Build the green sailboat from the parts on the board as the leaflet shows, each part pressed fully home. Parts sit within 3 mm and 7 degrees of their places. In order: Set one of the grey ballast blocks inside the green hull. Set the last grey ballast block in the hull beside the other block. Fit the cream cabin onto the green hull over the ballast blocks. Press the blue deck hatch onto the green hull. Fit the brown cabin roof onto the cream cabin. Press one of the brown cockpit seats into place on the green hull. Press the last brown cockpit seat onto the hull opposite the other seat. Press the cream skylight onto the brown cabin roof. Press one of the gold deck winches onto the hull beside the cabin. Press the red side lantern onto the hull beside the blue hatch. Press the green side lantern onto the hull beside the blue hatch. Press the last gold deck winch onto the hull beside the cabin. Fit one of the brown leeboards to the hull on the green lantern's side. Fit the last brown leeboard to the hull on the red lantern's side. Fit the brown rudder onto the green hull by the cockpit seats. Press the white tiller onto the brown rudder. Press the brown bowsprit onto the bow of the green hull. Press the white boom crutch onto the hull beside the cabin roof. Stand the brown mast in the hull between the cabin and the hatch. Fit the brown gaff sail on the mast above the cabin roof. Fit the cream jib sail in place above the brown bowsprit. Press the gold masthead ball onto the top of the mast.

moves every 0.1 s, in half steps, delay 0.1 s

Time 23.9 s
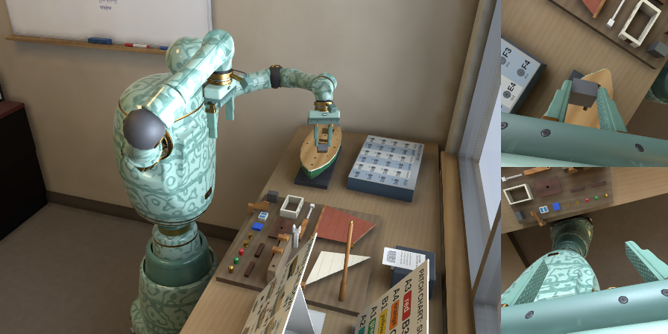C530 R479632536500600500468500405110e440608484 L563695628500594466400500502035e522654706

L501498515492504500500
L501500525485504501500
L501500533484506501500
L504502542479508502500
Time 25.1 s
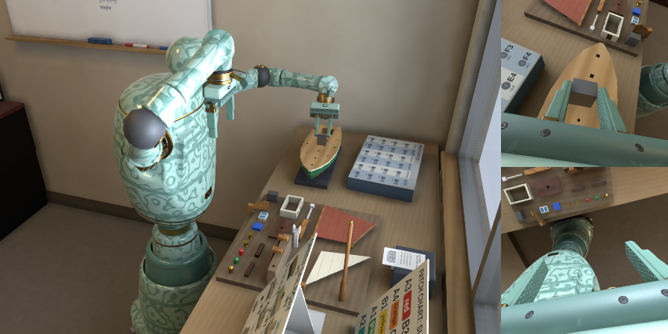C530 R479632536500600500468501405110e440608484 L566697656483564425402499521035e506660722

L502508551472512507500
L503508546476510505500
L502508539481508504500
L501510533485506505500
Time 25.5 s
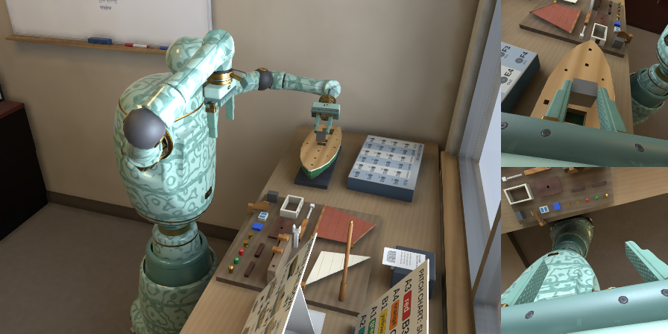C530 R479632536500600500468500405110e440608484 L567700666476549416404500528035e508662720

L501514527487506503500
L500514518491504502500
L500514510494502501500
L499508504498502502500
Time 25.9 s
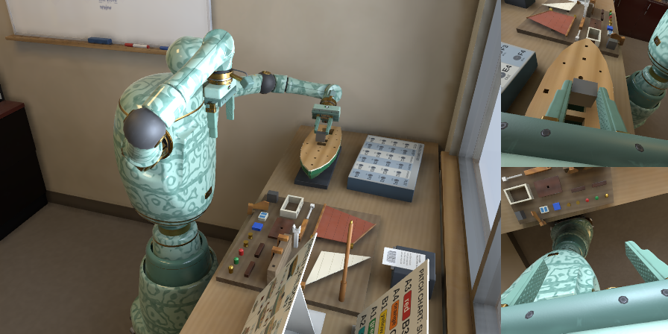C530 R479632536500600500468500405110e440608484 L567702671472543414405500531035e511664717

hold
hold
hold
L502500498
L509500498500500502500
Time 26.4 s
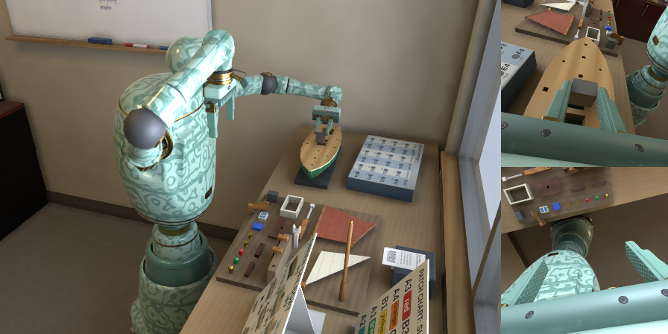C530 R479632536500600500468500405110e440608484 L567703671471542414405499531035e512665716

L507500497
hold
hold
hold
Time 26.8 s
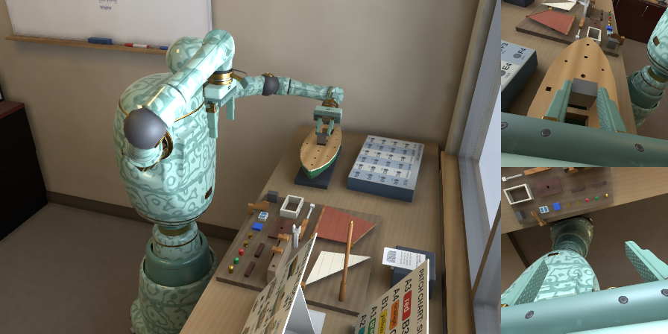C530 R479632536500600500468500405110e440608484 L569704670471542414405498531035e513666715

L500500500
L500504500
L498508500
L498508500
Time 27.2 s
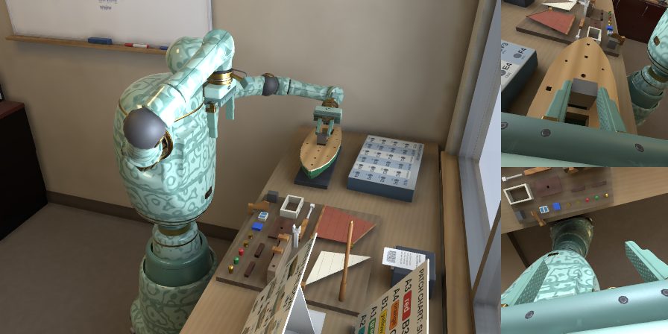C530 R479632536500600500468500405110e440608484 L569704670471542414405499531035e513666715

L498508500
L500508500
L500508500
L500508500
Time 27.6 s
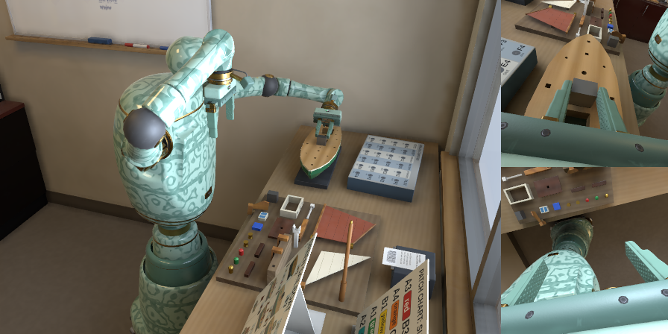C530 R479632536500600500468500405110e440608484 L569706670471542414405499531035e513667714

L498508500
L498508500
L498508500
L498508500
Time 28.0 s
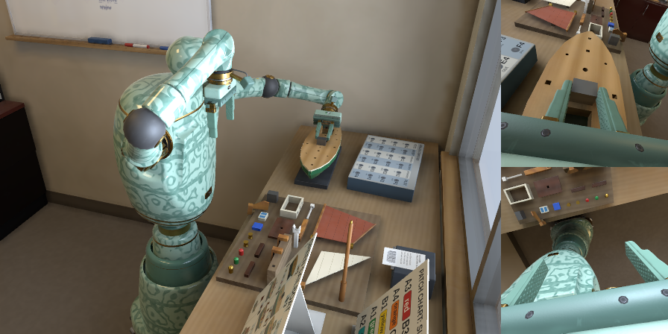C530 R479632536500600500468500405110e440608484 L569709670471542414405499531035e514668714

L500508500
L500508502
L498508502
L498508500
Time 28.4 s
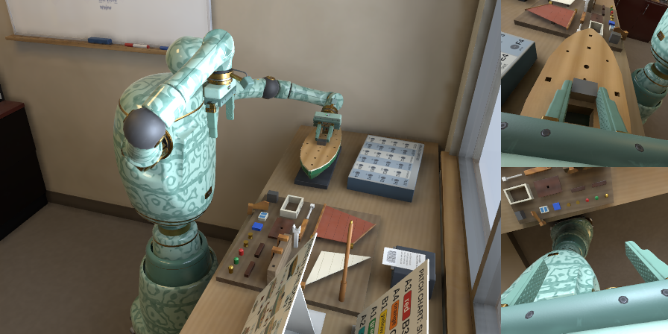C530 R479632536500600500468500405110e440608484 L569711670471542414405498531035e514669713

L500506500
hold
hold
hold
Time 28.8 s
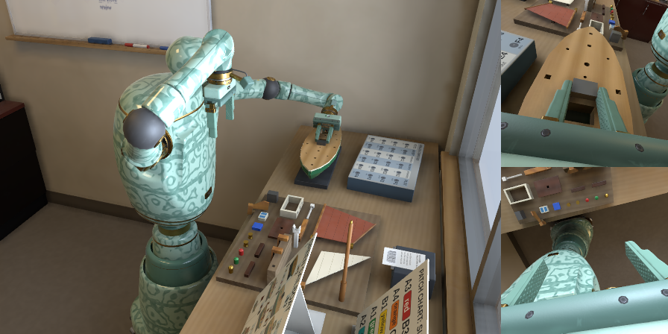C530 R479632536500600500468500405110e440608484 L569712670471542414405499531035e515669712

L500498500500500500500
hold
hold
hold
L500500500500500500510
L500500500500500500508
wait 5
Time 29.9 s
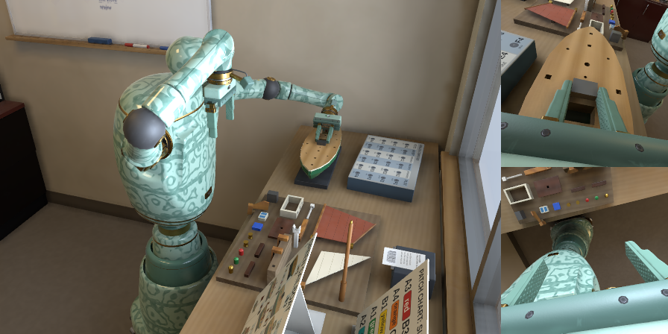C530 R479632536500600500468500405110e440608484 L569712670471542414405499532043e515669712

hold
L498498500
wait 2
L502494511
L503486517
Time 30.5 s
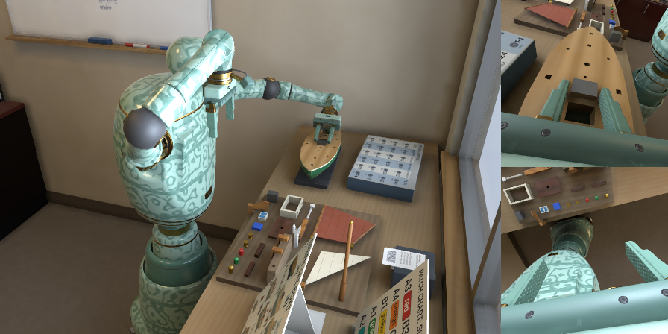C530 R479632536500600500468500405110e440608484 L569712670471542414405499532043e515669712

L496472511507500497500
L484462497515502495500
L467460471522502492500
L454466446529500490500
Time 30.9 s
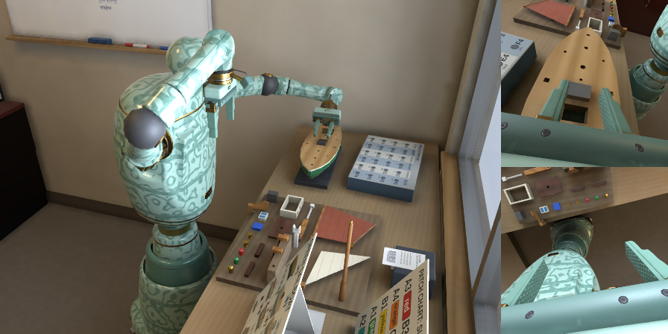C530 R479632536500600500468500405110e440608484 L566705670472551418405499532043e510664718

L445474430533500488500
L443480421533500488507
L442486417533500488500
L442492417533500490500
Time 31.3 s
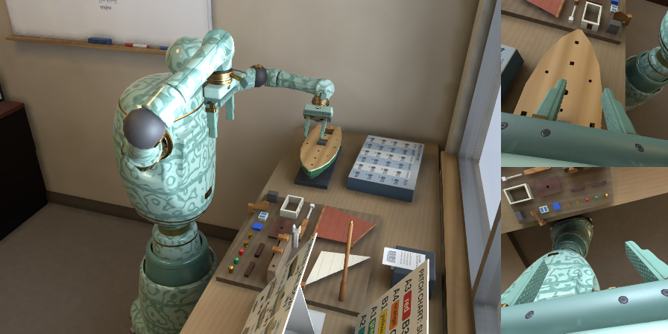C530 R479632536500600500468500405110e440608484 L554701654477571433405499532050e502659725

L442494417533502490500
L442498415533502488500
L442500413531500488500
L442504413531500490500e554502458
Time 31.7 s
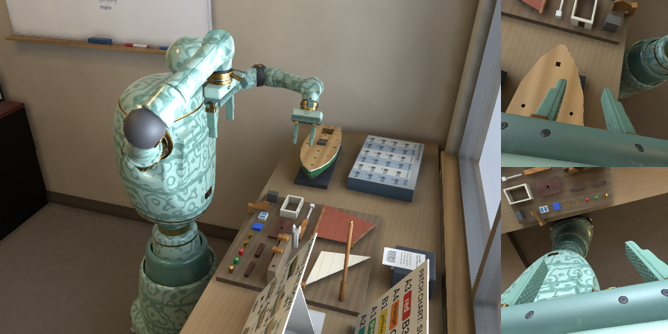C530 R479632536500600500468500405110e440608484 L544700639482584450406500533050e505658723

L443508417531500490500
L443510417531500490500
L444514415531500490500
L446518415529500490500
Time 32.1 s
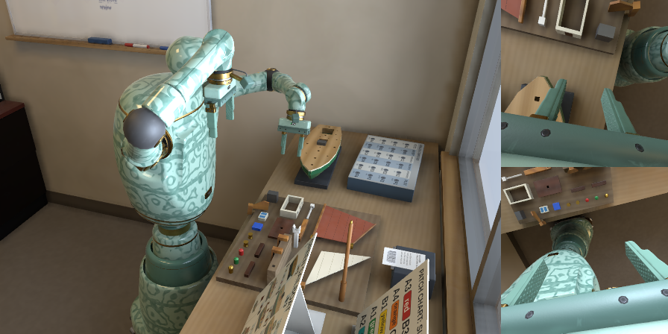C530 R479632536500600500468500405110e440607484 L530703619490596473406500533050e522659706

L447526420529500490500
L448534424526500491500
L456540434524500493500
L464544446520500494500
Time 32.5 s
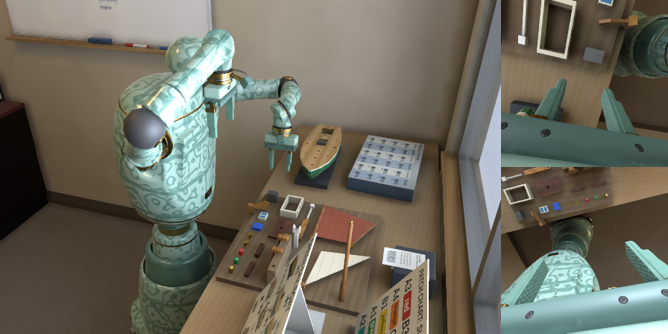C530 R479632536500600500468500405110e440607484 L519710604497600492406499533050e534660680

L475544462513500495500
L482546476507500495500
L490538488502500498500
L495528495
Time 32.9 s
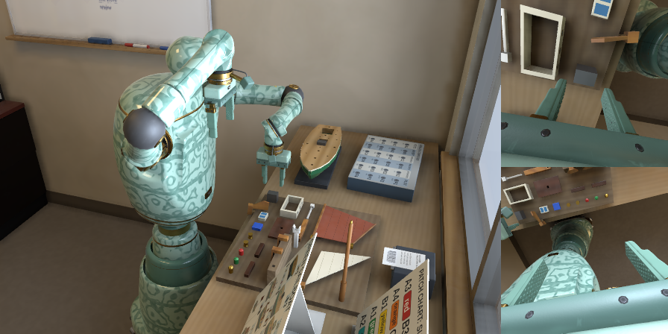C530 R479632536500600500468500405110e440607484 L516718598500600499406500533050e536662669

L496516499500500500500
hold
hold
L500498500
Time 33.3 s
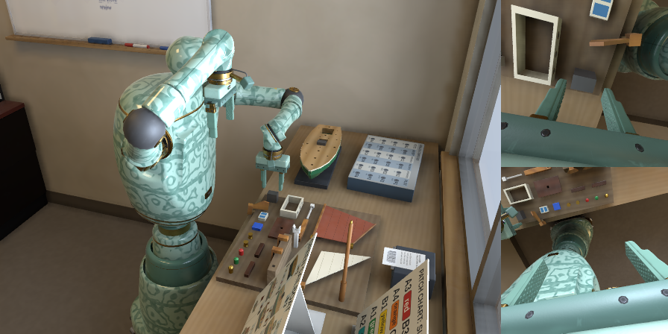C530 R479632536500600500468500405110e440607484 L515721598500600499406500533050e536664668

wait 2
L502510502
L502522502502500500500
L500530502
L500530500
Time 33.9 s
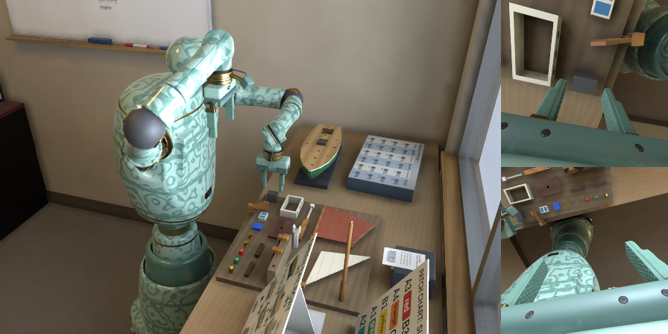C530 R479632536500600500468500405110e440608484 L515723598500600500406500533050e536665668

L500524502
L500514502
L500506500
hold
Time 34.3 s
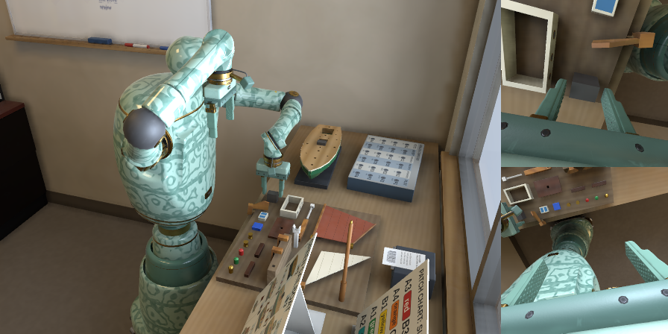C530 R479632536500600500468500405110e440608484 L515728598499600500406499533050e535668668

hold
L498498502500500500460
L498498502500500500460
L500500500500500500465
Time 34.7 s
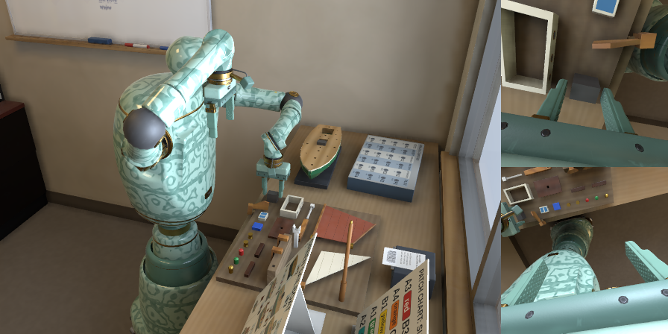C530 R479632536500600500468500405110e440608484 L515728598499600500406499533035e535668668

hold
hold
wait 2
L500488500
L500476502
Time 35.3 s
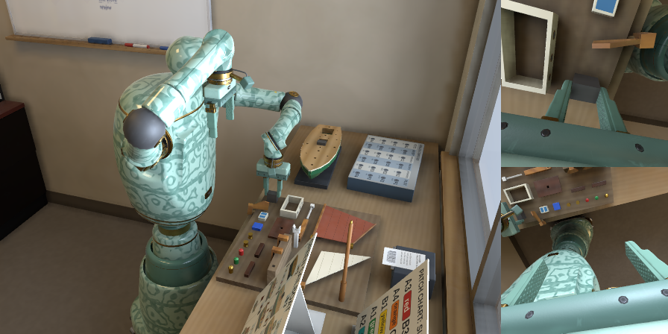C530 R479632536500600500468500405110e440608484 L516728598499600500406499533035e535668668

L499460504
L502448509
L514438521
L525434538
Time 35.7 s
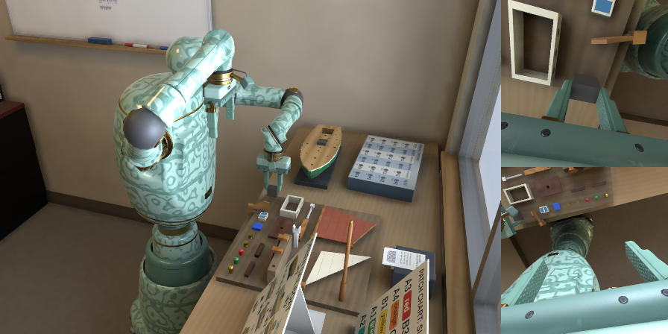C530 R479632536500600500468500405110e440608484 L516721599500600500406500533035e536664669

L537436557500500502500
L548442573
L555452583
L558460587
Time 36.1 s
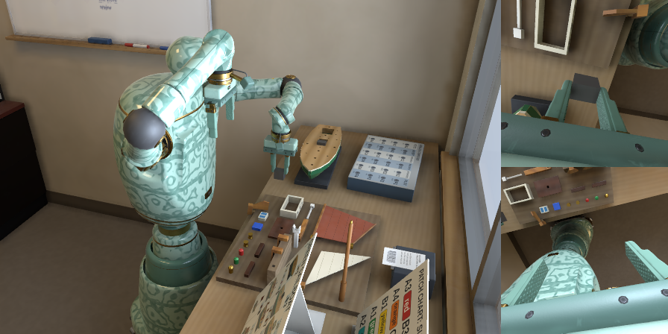C530 R479632536500600500468501405110e440608484 L524709609499600499406499533035e534655682

L557468589
L561474592
L563480592
L561486592
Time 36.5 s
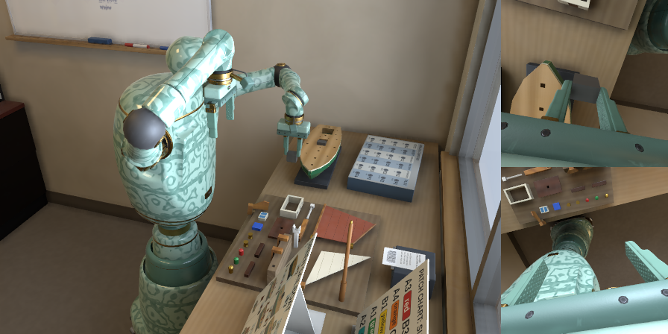C530 R479632536500600501468501405110e440608484 L538701630499600499406499533035e523649704

L561490592
L562492594502498500500
L564496595
L562500594
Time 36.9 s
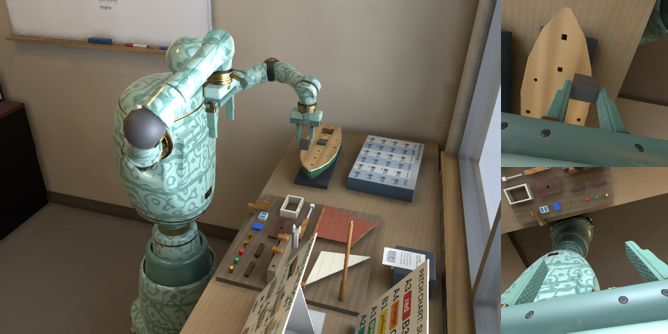C530 R479632536500600500468501405110e440608484 L551699649498600500405499532035e515648714

L560504588
L555506583
L549510571
L542512564
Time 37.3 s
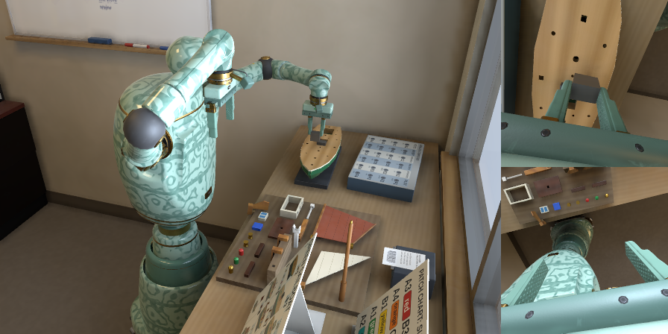C530 R479632536500600500468500405110e440608484 L563700667498600500405499532035e511649718

L535516550
L527516540
L517516526
L507514514
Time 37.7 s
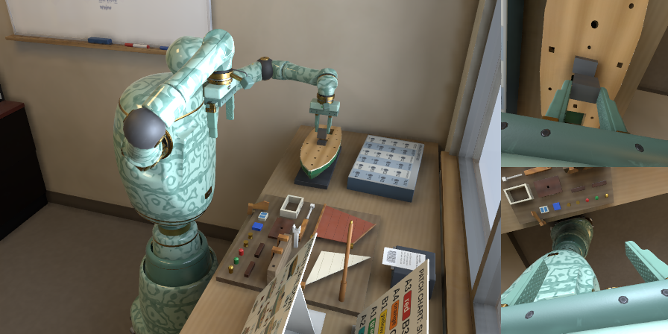C530 R479632536500600500468500405110e440608484 L570704676499600500405499532035e511650718

L503508505
L500502502
hold
L498498500
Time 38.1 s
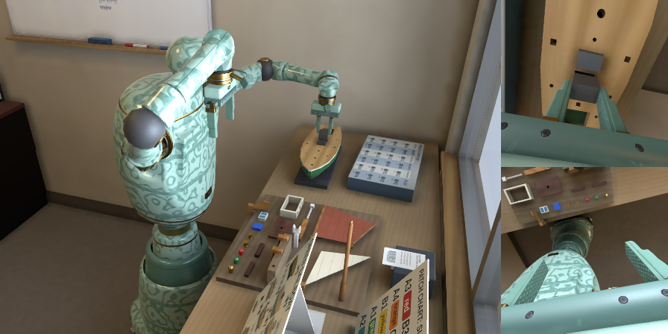C530 R479632536500600500468500405110e440608484 L571706678499600500405499532035e511650718

hold
L500500500
L500504500500498498500
L500508500
L498508500
L498508500
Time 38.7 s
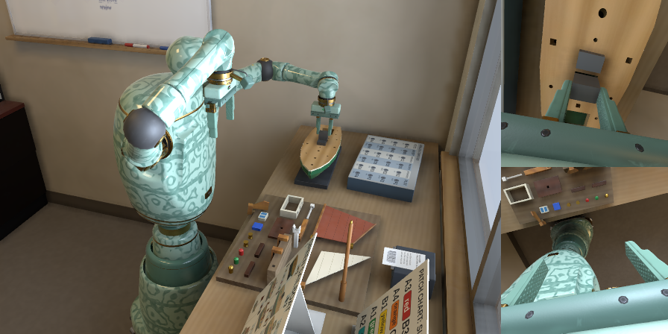C530 R479632536500600500468500405110e440608484 L571707678500600500405499531035e511651718

L498508500
L500508500
L500506500
L500506500
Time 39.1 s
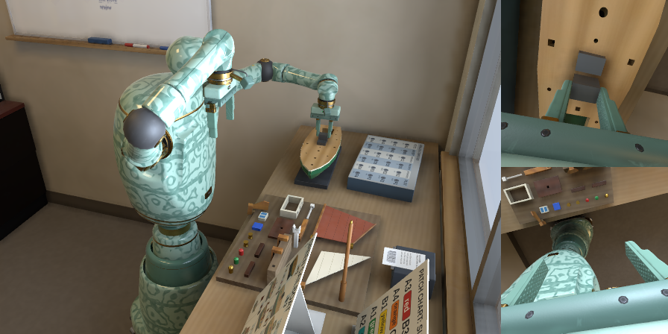C530 R479632536500600500468500405110e440608484 L571710678499600500405499531035e511652718

L498508500
L498508500
L500508500
L500508502
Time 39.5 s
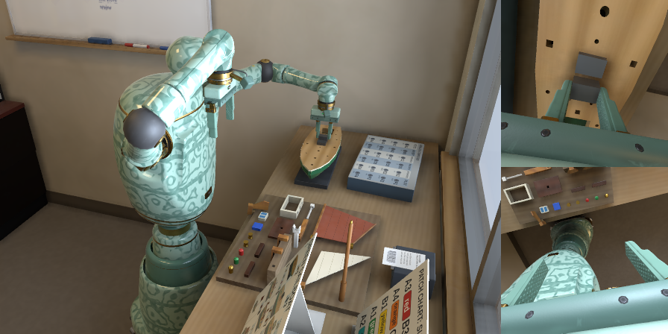C530 R479632536500600500468500405110e440608484 L571712677500600500405500531035e511652718

L500508500
L498508500
L498506500
L500504500
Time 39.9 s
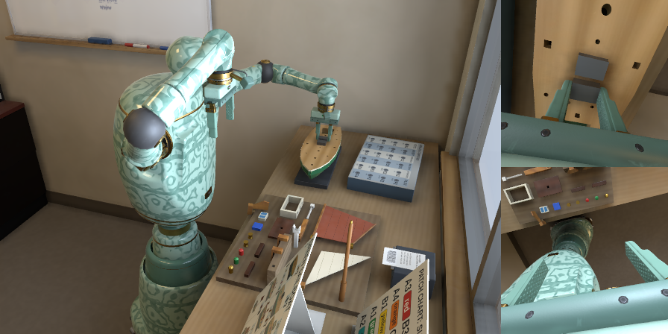C530 R479632536500600500468500405110e440608484 L571714678500600500405500532035e511653718

hold
hold
hold
L500498500
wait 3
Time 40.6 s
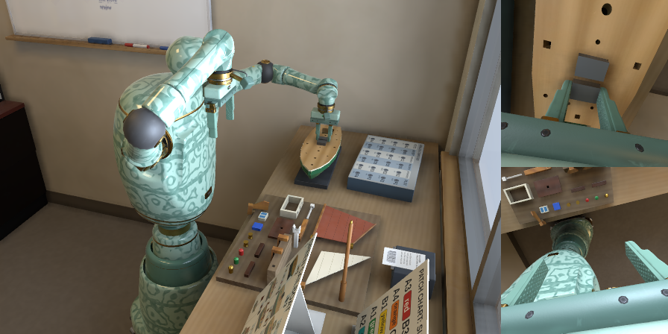C530 R479632536500600500468500405110e440608484 L571714678499600500405499532035e511653718

L500500500500500500510
L500500500500500500508
hold
hold
hold
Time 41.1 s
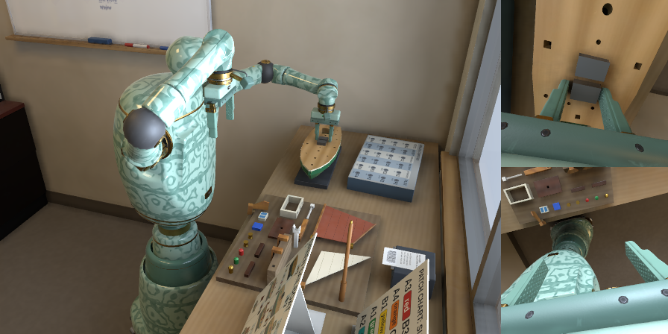C530 R479632536500600500468500405110e440608484 L571714678499600500405499532043e511653718

hold
L498486500
L496474497
L490468478
L481468455
L472472429
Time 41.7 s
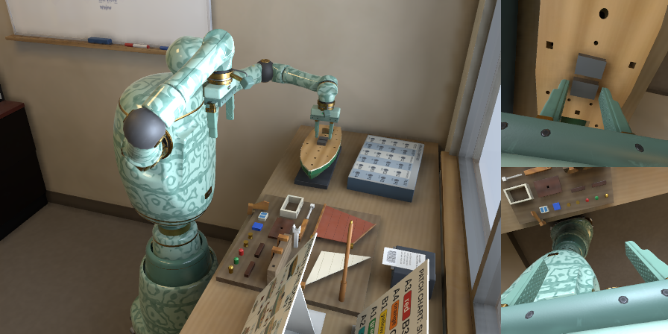C530 R479632536500600500468500405110e440607484 L570709675500600500405499532043e512651718

L463478411
L459488400
L458492397500502500529
L457496393
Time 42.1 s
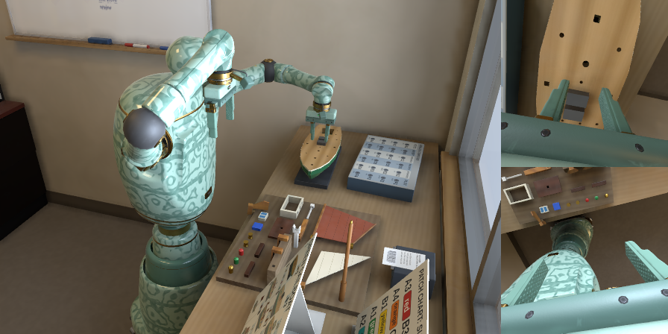C530 R479632536500600500468500405110e440607484 L562705656500600501405499532043e517651712

L456498395
L456502395
L456504395
L456508395
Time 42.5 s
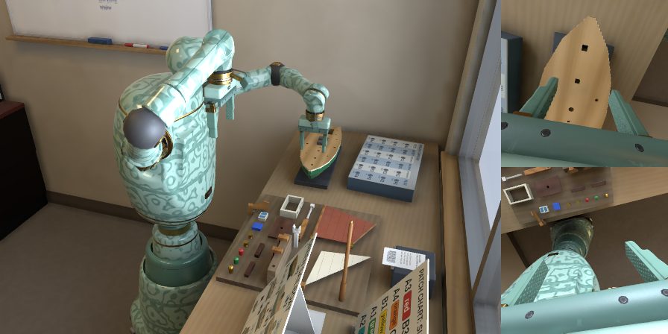C530 R479632536500600500468500405110e440607484 L553705634500600501405500532072e526651700

L458510395
L458514395
L458516394
L458522395
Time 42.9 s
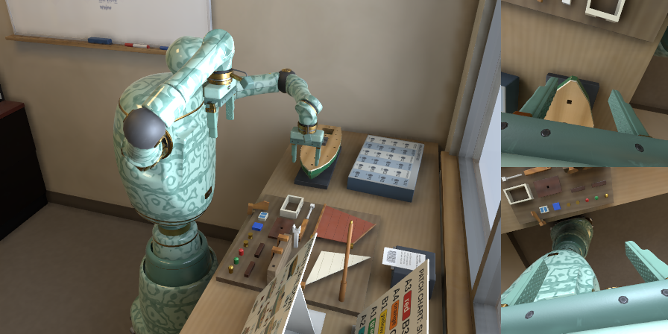C530 R479632536500600500468500405110e440607484 L544708612499600501405499532072e534654682

L459526402498502500500
L463530411
L469534422
L476538440
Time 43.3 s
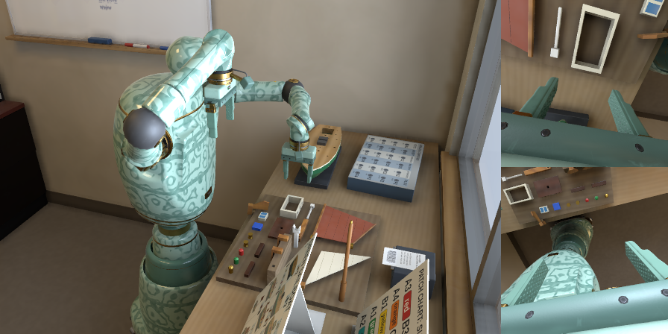C530 R479632536500600500468500405110e440607484 L536713595499600501406499533072e537657668

L482540458
L491534476
L494528489
L498516498
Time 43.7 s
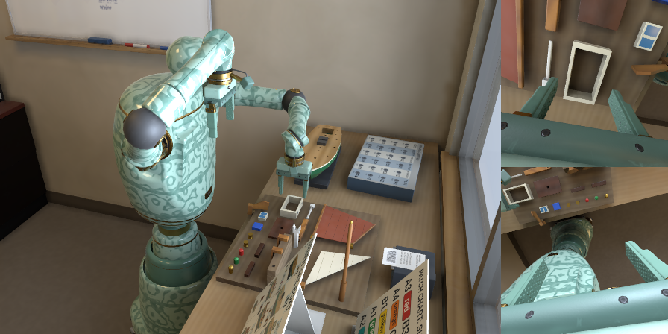C530 R479632536500600500468500405110e440607484 L532721584499600500406499533072e537663657

hold
hold
L498498500
L498500500
L498508500
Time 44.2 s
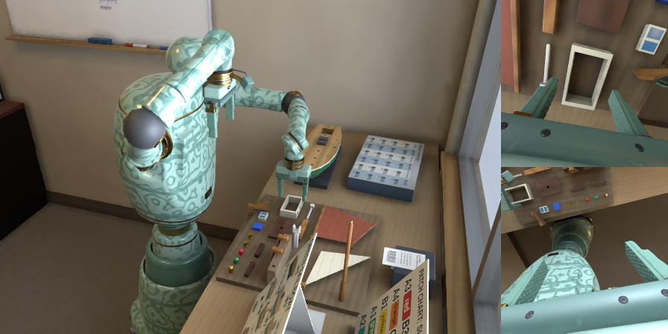C530 R479632536500600500468500405110e440608484 L532723584499600500406499533072e537664657

L498518500
L500528500
L500534500
L500532500
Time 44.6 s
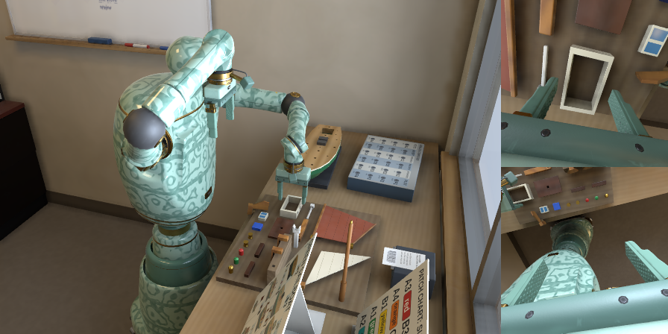C530 R479632536500600500468500405110e440608484 L532727584499600500406499533072e536667657

L500526500
L500518500
L498512500
hold
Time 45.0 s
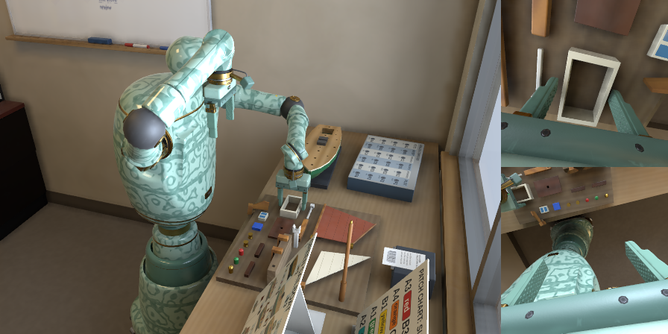C530 R479632536500600500468500405110e440608484 L532733584499600500406499533072e536669657

hold
L500498502500500500460
L500498502500500500460
L500498500500500500460
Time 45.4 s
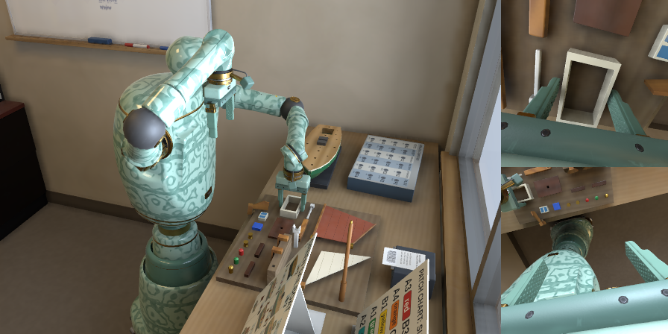C530 R479632536500600500468500405110e440608484 L532733584499600500406499533057e536669657

L500500500500500500490
L500500500500500500490
L498498502500500500490
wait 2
L500500500
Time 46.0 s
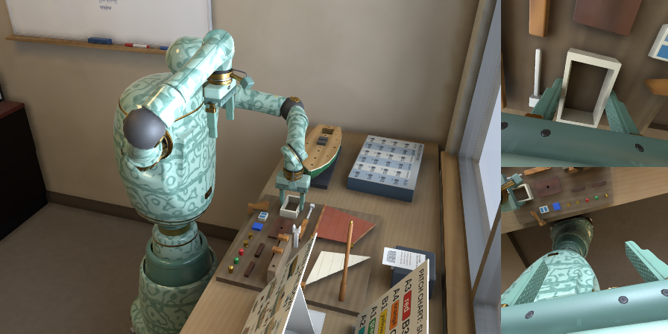C530 R479632536500600500468500405110e440608484 L532733584499600500406499533057e536669657

hold
hold
L500488500
L498476502
L500462502
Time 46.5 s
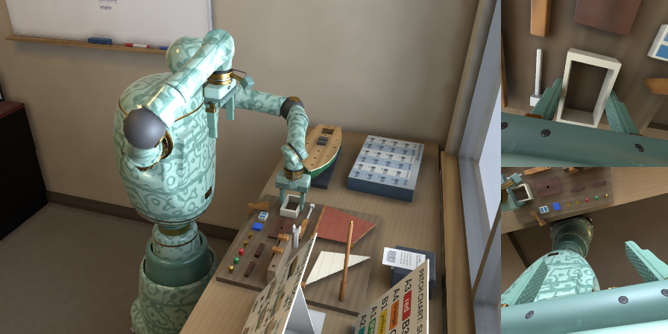C530 R479632536500600500468500405110e440608484 L532731584499600500406499533057e536669657

L501450504
L505434513
L509424524
L516420544
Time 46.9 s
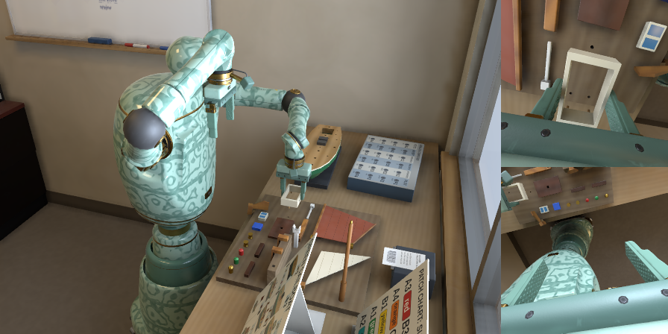C530 R479632536500600500468500405110e440608484 L533720586500600500406500533057e537663658

L522420560e499456557
L529428575
L534438584
L536450591
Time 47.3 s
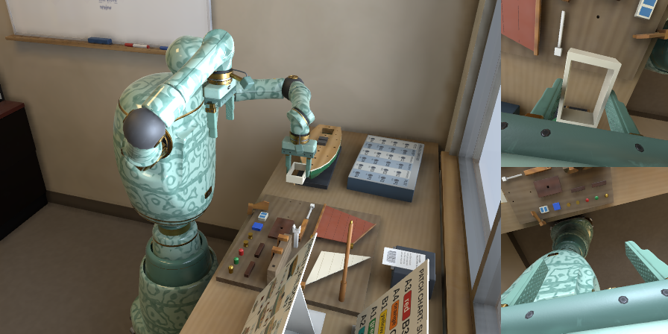C530 R479632536500600500468501405110e440607484 L538705599500600500406500533057e537653670

L538458595
L539468600502498500500
L538474602
L540480604
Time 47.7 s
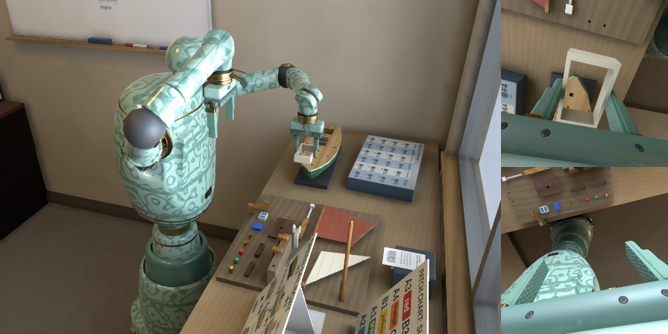C530 R479632536500600501468501405110e440607484 L548696621500600500405500533057e530646692

L540486604
L540494602500498500500
L540498602
L542504603
